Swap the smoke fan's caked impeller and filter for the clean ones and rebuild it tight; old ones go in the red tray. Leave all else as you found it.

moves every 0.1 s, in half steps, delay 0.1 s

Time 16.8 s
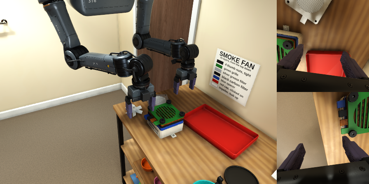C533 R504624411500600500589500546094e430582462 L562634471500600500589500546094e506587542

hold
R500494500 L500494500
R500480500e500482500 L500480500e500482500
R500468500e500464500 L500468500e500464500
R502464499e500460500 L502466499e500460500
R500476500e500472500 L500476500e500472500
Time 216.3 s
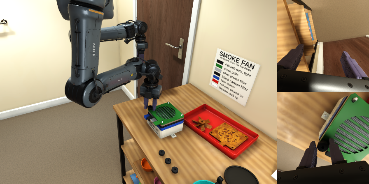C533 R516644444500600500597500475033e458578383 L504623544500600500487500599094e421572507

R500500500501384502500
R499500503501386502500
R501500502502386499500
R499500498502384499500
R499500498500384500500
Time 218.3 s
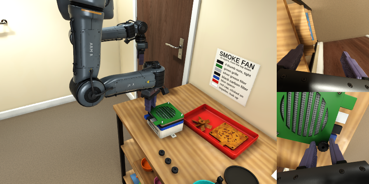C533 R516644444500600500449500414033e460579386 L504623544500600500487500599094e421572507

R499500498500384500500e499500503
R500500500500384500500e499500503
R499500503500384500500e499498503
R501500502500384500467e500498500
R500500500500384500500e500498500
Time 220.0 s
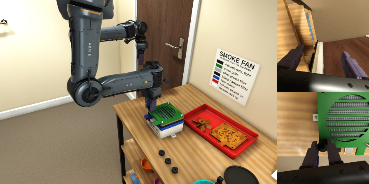C533 R516644444500600500552500415025e458578386 L504623544500600500487500599094e421572507

R500500500500610500500
R500500500500608500500
R500500500500604500500
R500500500500578500500
R498500501500550500500
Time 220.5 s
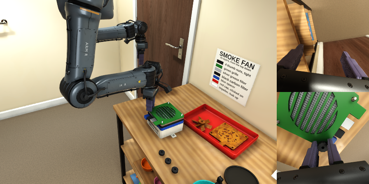C533 R516644444500600500462500407025e454577382 L504623544500600500487500599094e421572507

R499500503500538500500
R499500503500536500500
R501500502500534500500
R501500502500540500500
R501500502500566500500
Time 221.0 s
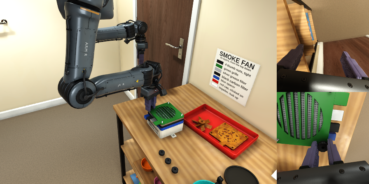C533 R516644444500600500428500430025e454577381 L504623544500600500487500599094e421572507

R501500502500594500500
R501500502500606500500
R501500502500602500500
R501500502500578500500
R501500502500552500500
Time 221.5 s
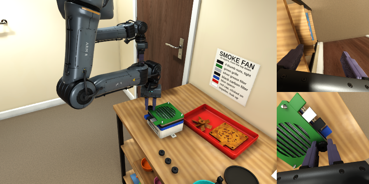C533 R516644444500600500401500514025e453576380 L504623544500600500487500599094e421572507

R501500502500538500500
R501500502500534500500
R501500502500534500500
R501500502500540500500
R501500502500566500500
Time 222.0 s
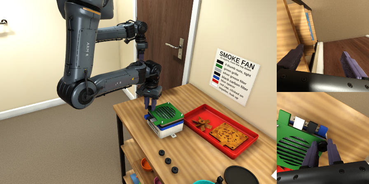C533 R516644444500600500413500549025e454576380 L504623544500600500487500599094e421572507

R501500502500594500500
R501500502500606500500
R501500502500608500500e516506515
R501500502500610500500
R503500501500610500500
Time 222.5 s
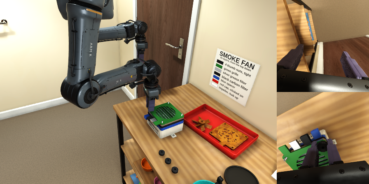C533 R516644444500600500486500599025e456577382 L504623544500600500487500599094e421572507

R502500499500608500500
R502500499500608500500
R502500499500610500500
R502500499500610500500e511504515
R500500500500496500500e499500498
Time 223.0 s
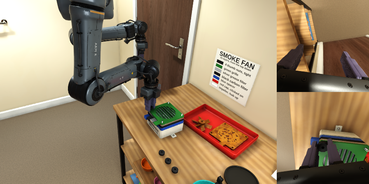C533 R516644444500600500578500562025e460579387 L504623545500600500487500599094e421572507

Re494498496
hold
hold
R498500501500498500500
hold
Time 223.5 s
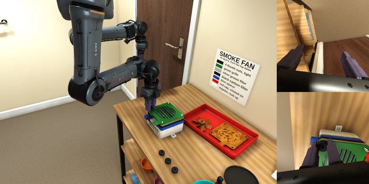C533 R516644444500600500570500571024e460579387 L504623544500600500487500599094e421572507

R498500501500510500500
R498500501500526500500
R498500501500524500500
hold
R498500501500504500500
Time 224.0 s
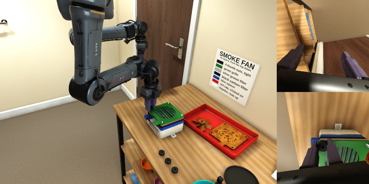C533 R516644444500600500578500562024e460579388 L504623544500600500487500599094e421572507

hold
hold
R498500501500522500500
R498500501500548500500e497500499
R498500501501556502500e496498495
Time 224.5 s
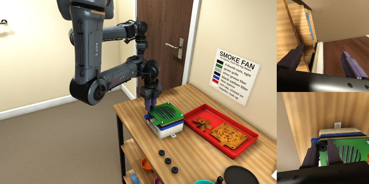C533 R516644444500600500582500557024e460579388 L504623544500600500487500599094e421572507

R498500501501552502512
R500500500500536500500
hold
hold
hold
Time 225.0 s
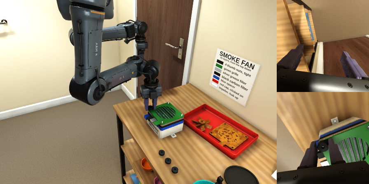C533 R516644444500600500597500524036e460579388 L504623544500600500487500599094e421572507

R500500500
hold
hold
R501476502500478500500
R503454496500454500500
R510456471500432500500
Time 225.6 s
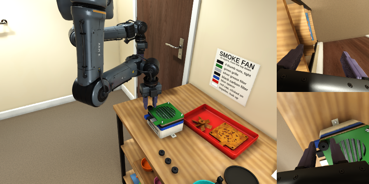C533 R516640445500600500594500535036e464579385 L504623545500600500487500599094e421572507

R514468449501418502500
R519484424501414502500
R532494403500412500500
R535500392499410498500
R535502391499412498500
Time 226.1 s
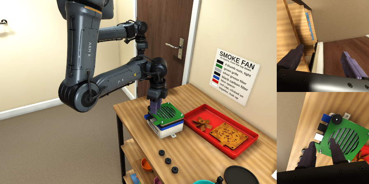C533 R522634425500600500542500591036e457576375 L504623544500600500487500599094e421572507

R535502391500414500500
R536504390499412498500
R536520390497412499500
R534544389497412499500
R535568391499412498500
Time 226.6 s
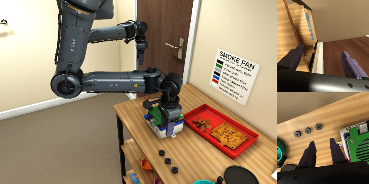C533 R531638395500600500460500592036e443575393 L504623544500600500487500599094e421572507

R533584398500414500500
R528578418500426500500
R521558441499444498500
R511532473499470498500
R506510493499490498500
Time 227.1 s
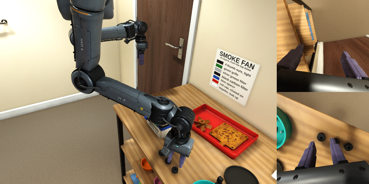C533 R538656373499600501412499548036e456579406 L504623544500600500487500599094e421572507

R503502501
hold
hold
hold
R499516498
R498532496
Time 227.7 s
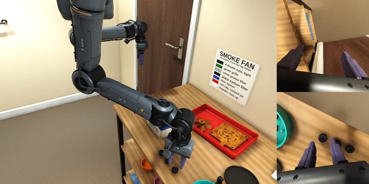C533 R538657372500600500411500546036e457579406 L504623544500600500487500599094e421572507

R499540498
R500540500
R502530499
R500518500
hold
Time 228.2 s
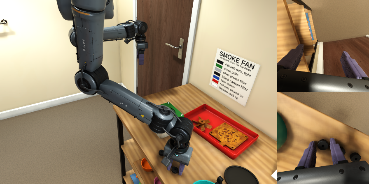C533 R538666372500600500411500546036e460579405 L504623544500600500487500599094e421572507

hold
hold
R500500500500500500464
hold
hold
hold
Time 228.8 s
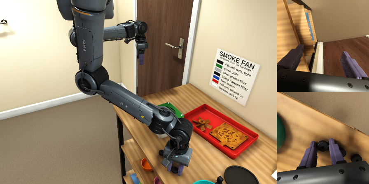C533 R538667372500600500411500546032e460579405 L504623544500600500487500599094e421572507

hold
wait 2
R501478502500476500500
R504452509500446500500
R510432535500422500500
R517420565500406500500
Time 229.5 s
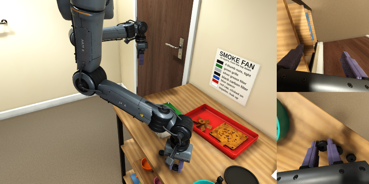C533 R538662373500600500404500528025e457579403 L504623544500600500487500599094e421572507

R521416587500400500500
R525420599501398502500
R526444603501398502500
R529468603501398502500
R527486604501398502500
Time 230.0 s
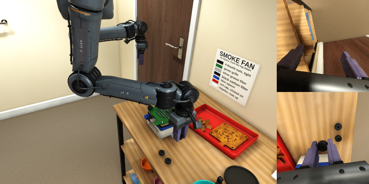C533 R544641396500600499421500439025e455579401 L504623544500600500487500599094e421572507

R528496606502398499500
R527502604502398499500
R527502600503402501500
R523500582501416502500
R515500559500436500500e534500511
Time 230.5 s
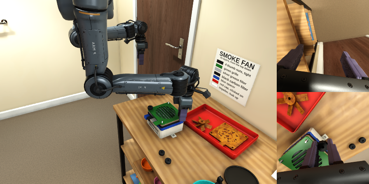C533 R551640424500600499506499400025e469580401 L504623544500600500487500599094e421572507

R507500528500466500500e513500505
R502500508503490501500e502500504
hold
R500500500500500500500
hold
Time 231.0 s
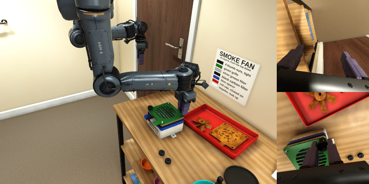C533 R554640432500600500536500407025e473580403 L504623544500600500487500599094e421572507

R500500500500498500500
R500506500500490500500
R500510500500476500500
R500512500500450500500
R500512500500434500500
